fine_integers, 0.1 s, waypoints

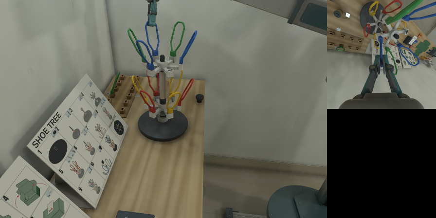R 843 -166 436, 2 45 -89, -50 78 38, 5. Base. Camera 652 834 749, 12 -80 -59, -99 -14 -1
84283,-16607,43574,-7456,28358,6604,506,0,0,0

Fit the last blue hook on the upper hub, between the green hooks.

84315,-16669,43632,-7456,28355,6617,2306,-78,0,2
